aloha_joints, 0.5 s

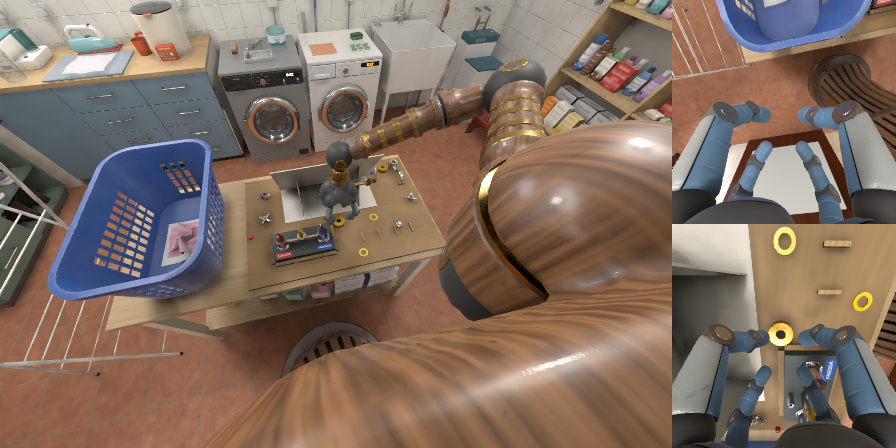R joints 57 92 -119 121 76 -64 -54, 539 -281 911, 0 0 -100, -51 86 0, 64, tips 0 -42 179, 42 0 179, 0 42 179, -41 0 179. L joints 102 101 -65 131 115 -101 144, 385 479 1306, 0 0 -100, 34 -94 0, 60, tips 0 40 178, 40 0 178, 0 -40 179, -40 0 178. Torso joints 413. Base. Head -28 58. Camera 95 -31 1642, 46 -25 -85, -47 -88 0
[1.776, 1.764, -1.128, 2.288, 2.015, -1.759, 2.515, 0.31, 0.000, 0.040, 0.178, 0.040, 0.000, 0.178, 0.000, -0.040, 0.179, -0.040, 0.000, 0.178, 1.002, 1.605, -2.085, 2.107, 1.320, -1.118, -0.950, 0.33, 0.000, -0.042, 0.179, 0.042, 0.000, 0.179, 0.000, 0.042, 0.179, -0.041, 0.000, 0.179, 0.413, 0.000, 0.000, 0.000, -0.489, 1.017]

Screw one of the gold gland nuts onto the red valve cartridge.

[1.776, 1.760, -1.131, 2.292, 2.010, -1.758, 2.517, 0.31, 0.000, 0.040, 0.178, 0.040, 0.000, 0.179, 0.000, -0.040, 0.178, -0.040, 0.000, 0.179, 0.980, 1.548, -2.179, 2.024, 1.246, -1.043, -1.217, 0.33, 0.000, -0.042, 0.179, 0.042, 0.000, 0.179, 0.000, 0.041, 0.179, -0.042, 0.000, 0.179, 0.416, 0.000, 0.000, 0.000, -0.488, 1.016]
